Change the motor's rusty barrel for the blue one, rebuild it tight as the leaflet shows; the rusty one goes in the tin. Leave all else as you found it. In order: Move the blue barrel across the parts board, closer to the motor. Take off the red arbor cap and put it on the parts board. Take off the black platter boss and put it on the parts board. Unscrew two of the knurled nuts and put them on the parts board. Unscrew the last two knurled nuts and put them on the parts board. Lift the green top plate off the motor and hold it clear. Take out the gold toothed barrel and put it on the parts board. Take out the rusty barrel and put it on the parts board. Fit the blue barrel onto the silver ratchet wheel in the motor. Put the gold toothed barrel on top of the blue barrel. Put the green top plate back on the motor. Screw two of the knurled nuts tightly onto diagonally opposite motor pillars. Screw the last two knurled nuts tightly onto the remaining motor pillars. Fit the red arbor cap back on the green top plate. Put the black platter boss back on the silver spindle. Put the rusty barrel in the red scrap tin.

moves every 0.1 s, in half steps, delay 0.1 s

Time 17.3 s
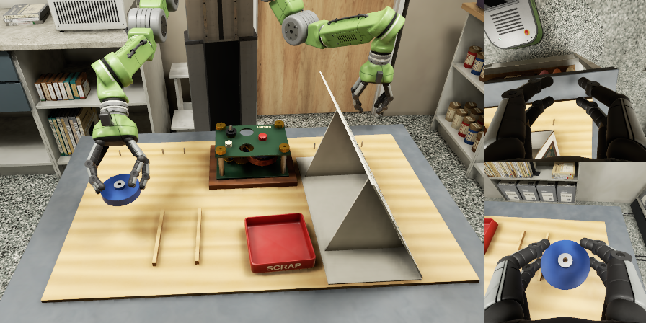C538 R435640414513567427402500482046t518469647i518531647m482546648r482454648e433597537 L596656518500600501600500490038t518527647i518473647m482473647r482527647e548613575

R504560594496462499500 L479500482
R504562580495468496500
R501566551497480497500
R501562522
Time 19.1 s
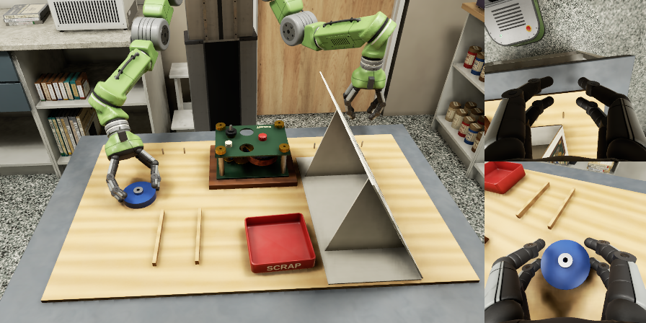C538 R436664435535564432411500454066t518458647i518541647m482546647r482454648e430608552 L591656513500600500600500490038t518527647i518473647m482473647r482527647e547613573

Rm500476498r500523498
Rt500495500m500478498r500521498
Rm500480499r500519499
Rm500483499r500517499
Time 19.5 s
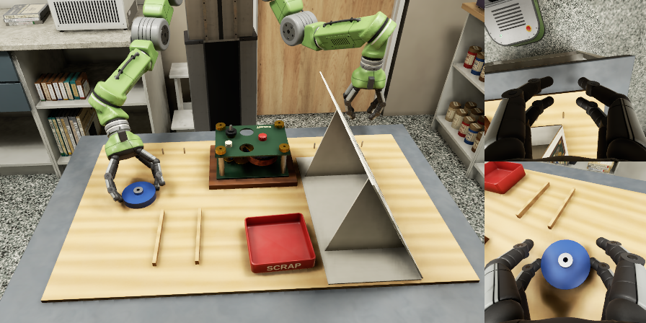C538 R436664435535564432411500454099t518442647i518557647m482547648r482454648e431608552 L591656513500600500600500490038t518527647i518473647m482473647r482527647e547613573

Rm500485499r500515499
Rm500487500r500513500
Rm500489500r500510500
Rm500491500r500508500
Rm500493500r500506500
Rm500495500r500504500
Rm500497500r500502500
Rm500499500r500500499
Rm500501500r500498499
Rm500502500r500496499
Rm500504500r500495500
Rm500506500r500493500
Rm500507499r500493500
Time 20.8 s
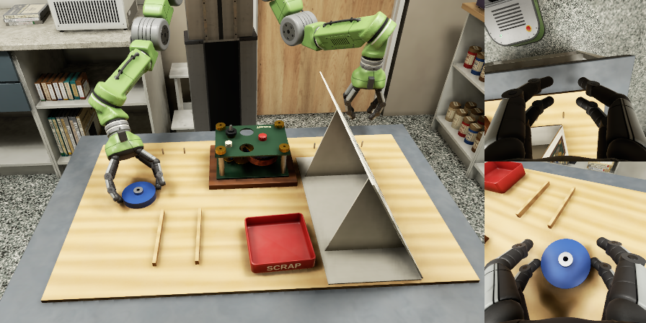C538 R436664435535564432411500454099t518442647i518557647m482551648r482448647e430608552 L591656513500600500600500490038t518527647i518473647m482473647r482527647e547613573

Rm500506499
hold
hold
R499492502
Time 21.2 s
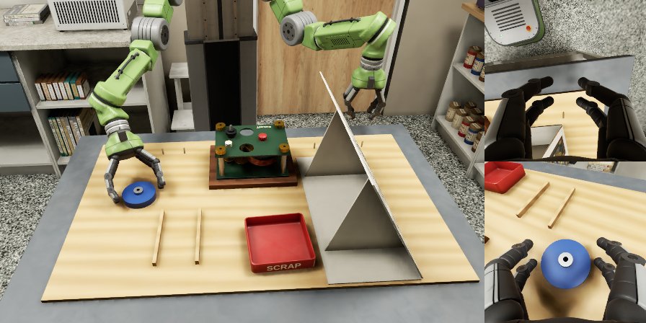C538 R436664435535564432411500454099t518442647i518557647m482557647r482443647e430608552 L591656513500600500600500490038t518527647i518473647m482473647r482527647e547613573

R499480502
R501464503
R505448504
R526444515509494510500
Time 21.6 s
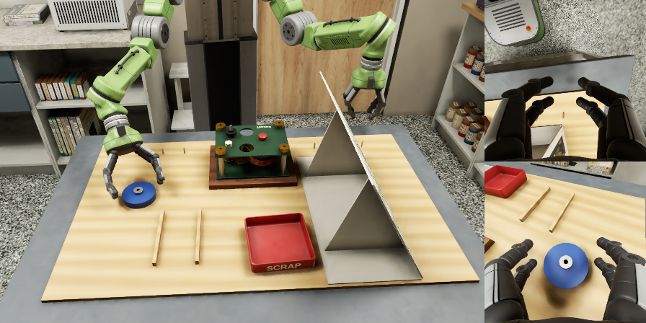C538 R436659435535564432411500454099t518442647i518557647m482558647r482443647e431607553 L591656513500600500600500490038t518527647i518473647m482473647r482527647e547613573

R555444530522488522500
R576448539529484531500
R582454543533482533500
R586456544535482533500
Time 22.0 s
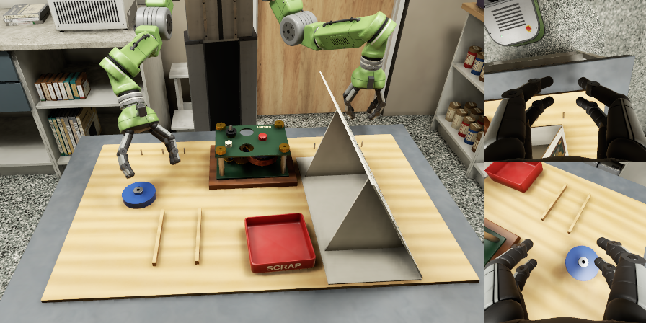C538 R448648442528579446416493446099t518442647i518557647m482558647r482443647e434601554 L591656513500600500600500490038t518527647i518473647m482473647r482527647e547613573

R586456546536480531500
R586456546536480529500
R585456548539478528500e545456443
R581458547538478526500e548460440
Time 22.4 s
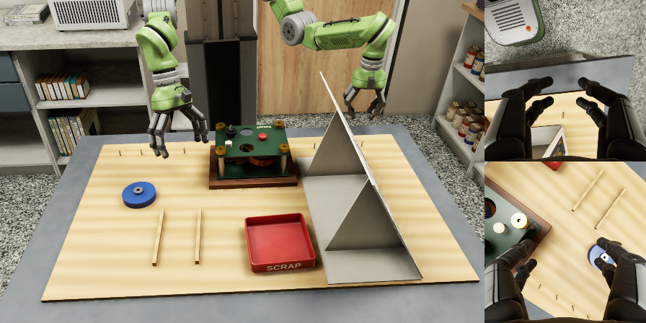C538 R466640452514594470426490433099t518442647i518557647m482558647r482443647e441591547 L591656513500600500600500490038t518527647i518473647m482473647r482527647e547613573

R576464543537480521500
R564468537532482517500
R550474532525486513500
R530482523516492508500
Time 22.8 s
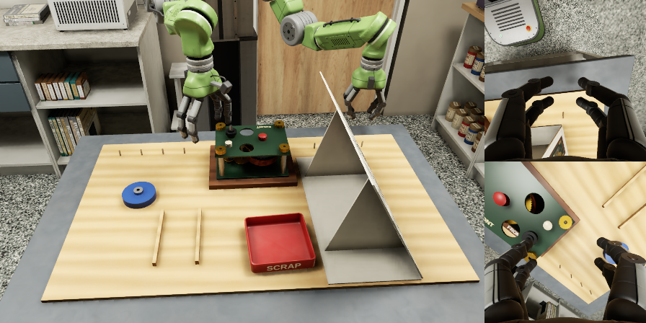C538 R480633461502600495437497422099t518442647i518557647m482558647r482442647e450582537 L591657513500600500600500490038t518527647i518473647m482473647r482527647e546613573

R511490510508496503500
R501498504
hold
hold
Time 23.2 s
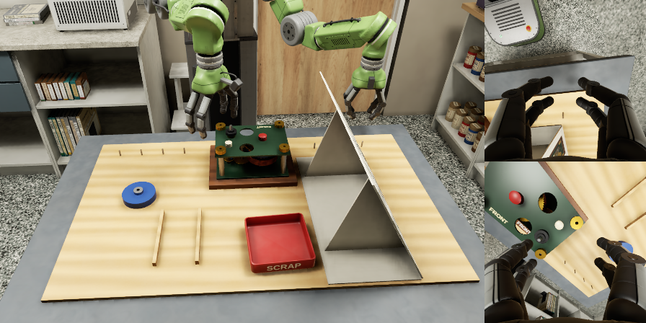C538 R483631463500600500439500421099t518442647i518557647m482558647r482442647e454578534 L591656513500600500600500490038t518527647i518473647m482473647r482527647e546613573

hold
Ri500501500
Rt500497500i500504500m500503500r500497500
Rt500491501i500509501m500509501r500491501
Rt500487500i500513500m500513500r500487500
Rt500488499i500512499m500513499r500487499
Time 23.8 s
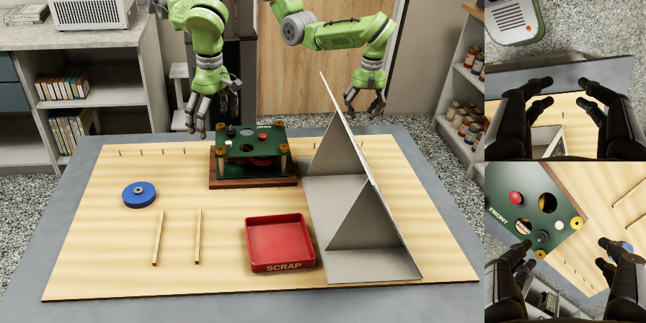C538 R483631463500600500439500421107t518439647i518561647m482561647r482439647e454578534 L591657513500600500600500490038t518527647i518473647m482473647r482527647e547613573

Rt500492499i500508499m500508499
hold
hold
hold
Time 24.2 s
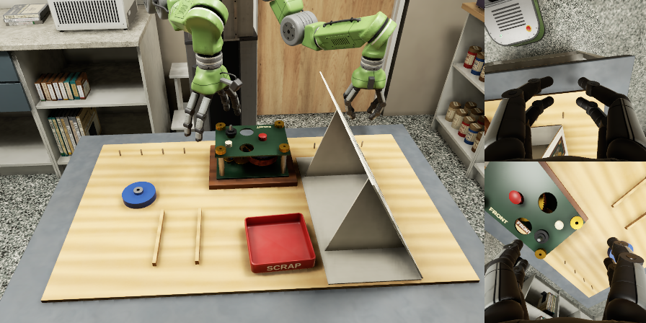C538 R483631463500600500439500421126t518426646i518574646m482574646r482426646e453578534 L591657513500600500600500490038t518527647i518473647m482473647r482527647e547613573

Rt500505500i500496500m500496500r500504500
Rt500511500i500491500m500490500r500509500
Rt500512500i500488500m500487500r500512500
Rt500510500i500489500m500488500r500512500
Rt500507500i500489500m500488500r500512500
Rt500506500i500489500m500488500r500512500
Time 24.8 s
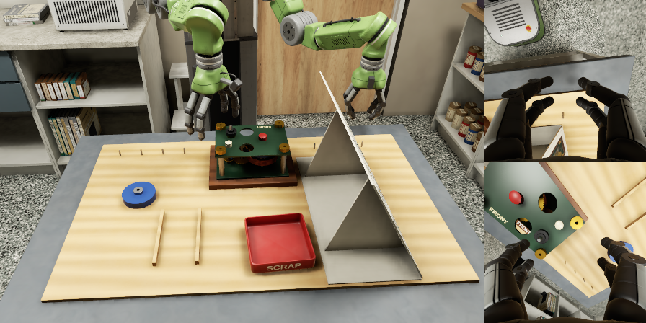C538 R483631463500600500439500421108t518438647i518562647m482561647r482439647e453578534 L591656513500600500600500490038t518527647i518473647m482473647r482527647e547613573

Rt500505500i500489500m500488500r500512500
Rt500506500i500489500m500488500r500512500
Rt500507500i500489500m500488500r500512500
Rt500508500i500489500m500488500r500512500
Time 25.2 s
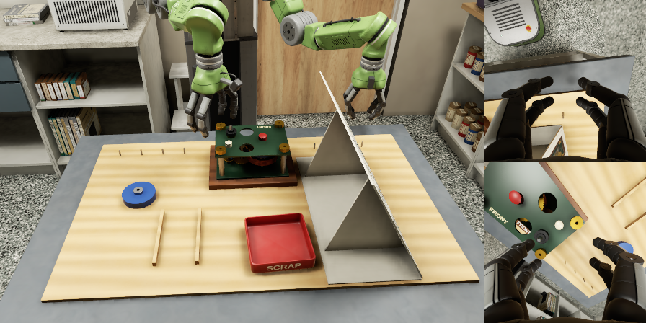C538 R483631463500600500439500421088t518446647i518549647m482547647r482453647e453578534 L591657513500600500600500490038t518527647i518473647m482473647r482527647e547613573

Rt500509500i500488500m500488500r500512500
Rt500509500i500488500m500488500r500512500
Rt500509500i500488500m500490500r500511500
Rt500510500i500495500m500495500r500505500
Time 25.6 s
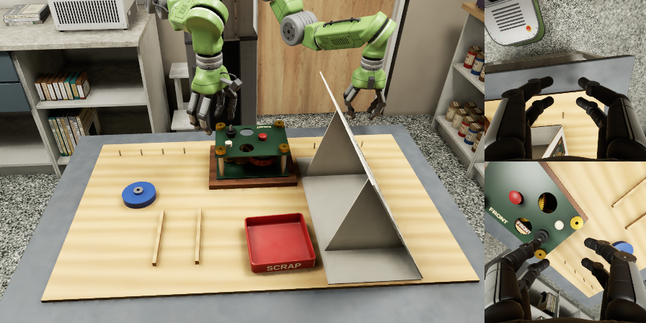C538 R483631463500600500439500421064t518456647i518536647m482533647r482467647e453578534 L591657513500600500600500490038t518527647i518473647m482473647r482527647e547613573

Rt500512500i500494500m500496500r500504500
Rt500512500
Rt500510497i500481495m500482495r500517495
Rt500502500i500498500m500499500r500501500
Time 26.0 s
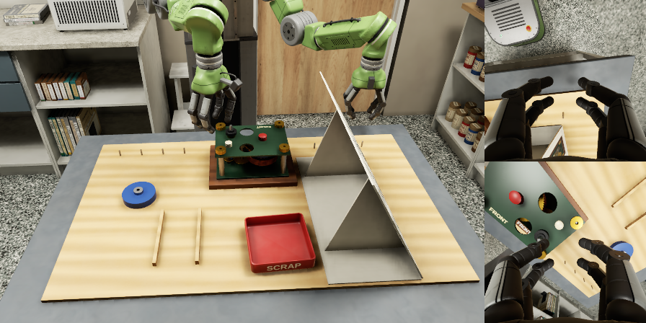C538 R483631463500600500439500421042t518470647i518528647m482527647r482473647e453578534 L591657513500600500600500490038t518527647i518473647m482473647r482527647e547613573

R505498504500494500500t500501500
R532498507500474500500
R562498511500452500500
R584498514500436500500
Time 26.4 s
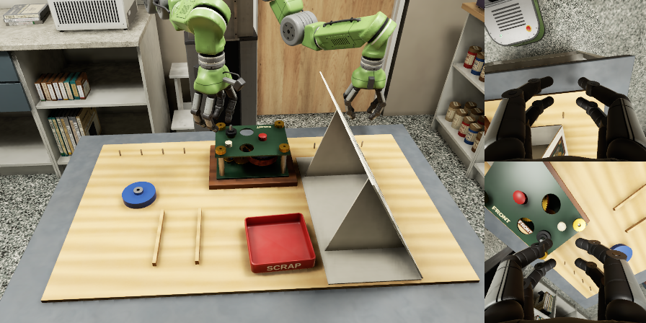C538 R486631463500600500446500416035t518474646i518525647m482524646r482476647e455578534 L591656513500600500600500490038t518527647i518473647m482473647r482527647e547613573

R592500515500428500500
R586506515500434500500
R568514511499446497500
R538526507499470497500
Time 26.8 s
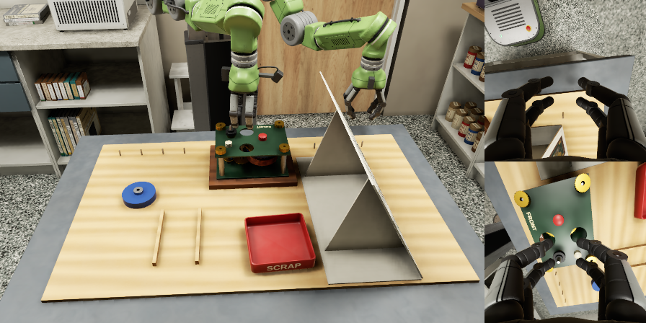C538 R504632466499600500491500400036t518474646i518526647m482526647r482474647e464578531 L591657513500600500600500490038t518527647i518473647m482473647r482527647e546613573

R511532504499490497500
R499522504
hold
hold
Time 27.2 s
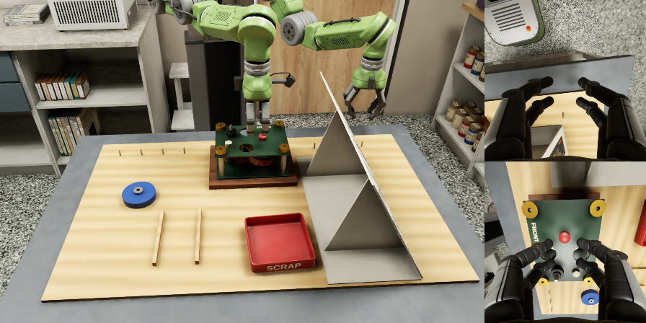C538 R510638467500600500505500400036t518474646i518526647m482526647r482474647e467580531 L591657513500600500600500490038t518527647i518473647m482473647r482527647e546613573

R497500501
hold
hold
hold
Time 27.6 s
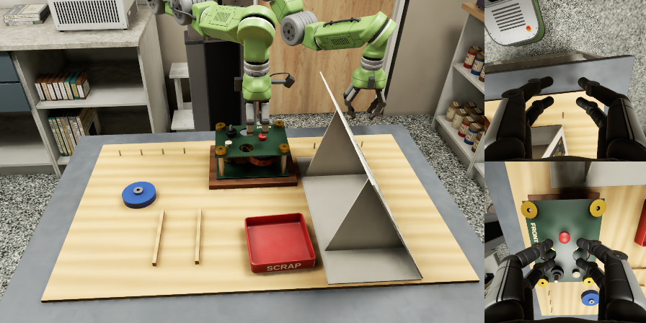C538 R510638466500600500505500400036t518474646i518526647m482526647r482474647e467581531 L591657513500600500600500490038t518527647i518473647m482473647r482527647e546613573

hold
hold
R497498503
R496498505
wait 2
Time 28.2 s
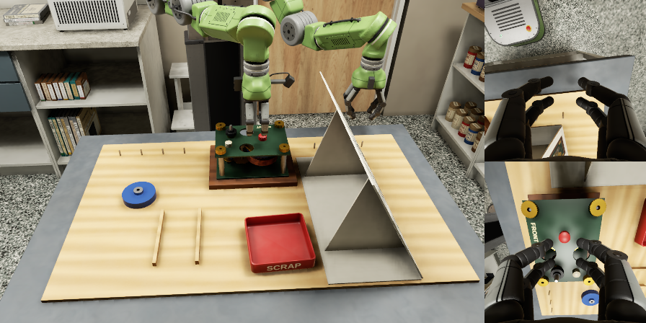C538 R509638467500600500505500400036t518474646i518526647m482526647r482474647e466581531 L591657513500600500600500490038t518527647i518473647m482473647r482527647e546613573

R497498501
Ri500499500m500499500r500501500
R497512501t500502500i500496499m500496499r500504499
R497530501t500508498i500487496m500488497r500512497
R497536503502500501500t500503500i500495499m500496499r500505499e501520496
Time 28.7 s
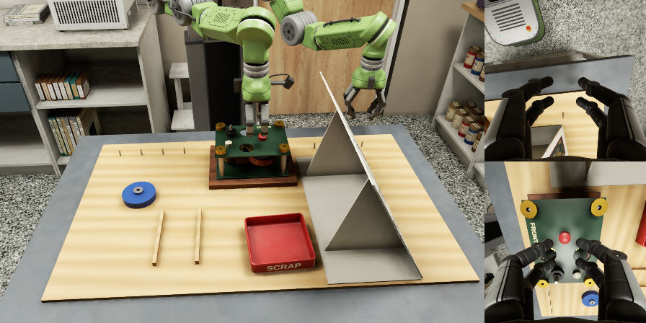C538 R509640467500600500505500400033t518475646i518524646m482524646r482476646e466581531 L591657513500600500600500490038t518527647i518473647m482473647r482527647e546613573

R497526503t500499501i500503501m500503501r500497501e501518496
R497514501t500496501
hold
hold
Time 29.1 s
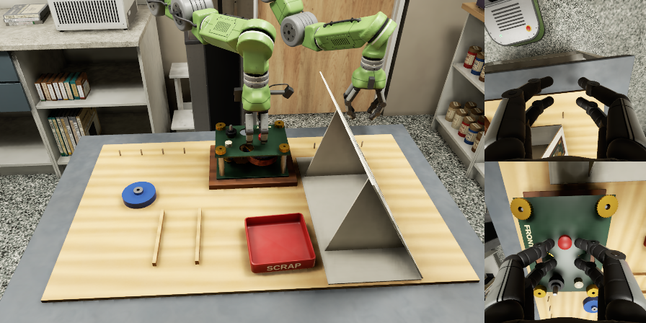C538 R509645467500600501505501400031t518476647i518523647m482523646r482477646e466585531 L591656513500600500600500490038t518527647i518473647m482473647r482527647e547613573

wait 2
Rt500503500i500496500m500497500r500504500
Rt500508500i500491500m500491500r500509500
Rt500511500i500488500m500488500r500512500
Rt500512500i500489500m500488500r500511500
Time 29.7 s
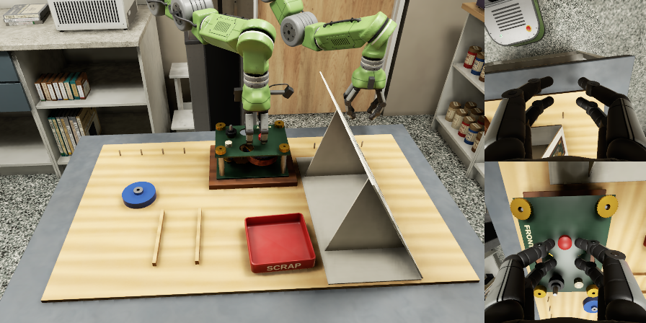C538 R509645467500600500505501400027t518478646i518521647m482522647r482479647e466585531 L591657513500600500600500490038t518527647i518473647m482473647r482527647e547613573

Rt500504498i500492497m500493497r500508497
Rt500519489i500471483m500475485r500525485
Rt500532479i500454466m500462470r500539470
Rt500536476i500450460m500462468r500538468
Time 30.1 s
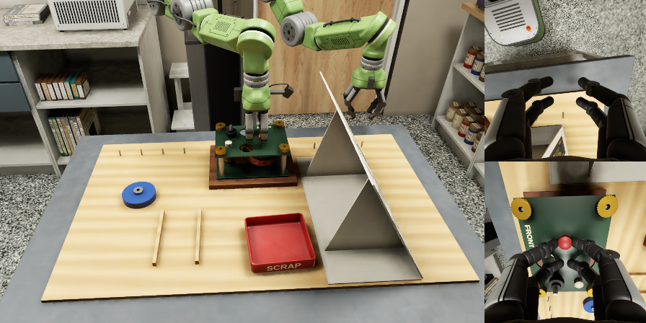C538 R509645467500600500505500400017t518484646i518516647m482507643r482494643e466585531 L591657513500600500600500490038t518527647i518473647m482473647r482527647e547613573

Rt500537477i500450461m500463471r500538470
R499494504r500537470
R499492502t500531482i500456470m500469479r500531478
R499490502t500525487i500462477m500476485r500524485
